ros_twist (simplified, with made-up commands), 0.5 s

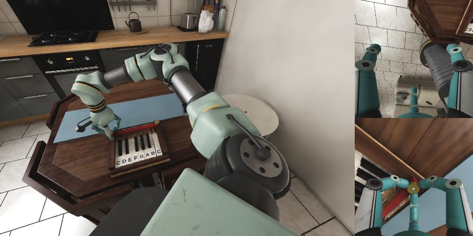R 549 -242 808, 0 0 -100, 89 -47 0, 24, tips 0 -20 132, 17 10 132, -17 10 132. L 524 137 1081, 0 0 -100, 0 -100 0, 142, tips 0 82 147, 71 -41 147, -71 -41 147. Base. Head -56 43. Camera 73 -70 1290, 41 -61 -68, -83 -56 0

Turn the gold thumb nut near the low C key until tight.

right_twist: {linear: {x: 0.000, y: 0.000, z: -0.003}, angular: {x: 0.01, y: 0.00, z: 0.00}}
right_gripper: {position: 0.003}
right_thumb: {thumb_x: 0.000, thumb_y: 0.025, thumb_z: -0.018}
right_index: {index_x: -0.034, index_y: -0.019, index_z: -0.027}
right_middle: {middle_x: 0.034, middle_y: -0.019, middle_z: -0.028}
left_twist: {linear: {x: 0.000, y: 0.000, z: 0.000}, angular: {x: 0.00, y: 0.00, z: 0.00}}
left_gripper: {position: 0.142}
left_thumb: {thumb_x: 0.000, thumb_y: 0.000, thumb_z: 0.000}
left_index: {index_x: 0.000, index_y: 0.000, index_z: 0.000}
left_middle: {middle_x: 0.000, middle_y: 0.000, middle_z: 0.000}
cmd_vel: {linear: {x: 0.000, y: 0.000}, angular: {z: 0.000}}
head: {pan: 0.00, tilt: 0.00}
